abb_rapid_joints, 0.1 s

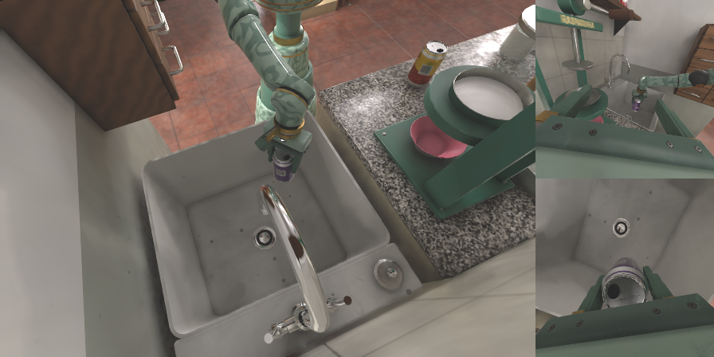R joints 54 10 -41 29 53 -83 -90, 584 -281 349, 10 -14 -98, -80 -59 0, 62. L joints 44 68 -49 109 155 -32 107, 486 197 709, 46 -88 -11, -88 -45 -11, 110. Torso joints 494. Camera 905 -428 934, -44 14 -89, 38 93 -5
T_ROB_R: MoveAbsJ [54.2,10.5,-41.0,29.5,53.3,-83.2,-90.1], vmax, fine, tool0;
T_ROB_R: g_MoveTo 62.5;
T_ROB_L: MoveAbsJ [43.7,67.8,-48.7,109.5,155.3,-32.4,106.9], vmax, fine, tool0;
T_ROB_L: g_MoveTo 110.0;
Set_torso [493.8];

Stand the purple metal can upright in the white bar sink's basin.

T_ROB_R: MoveAbsJ [53.2,10.7,-37.9,32.0,51.4,-85.4,-89.5], vmax, fine, tool0;
T_ROB_R: g_MoveTo 61.7;
T_ROB_L: MoveAbsJ [45.3,68.8,-48.9,110.5,154.8,-32.1,108.9], vmax, fine, tool0;
Set_torso [483.4];
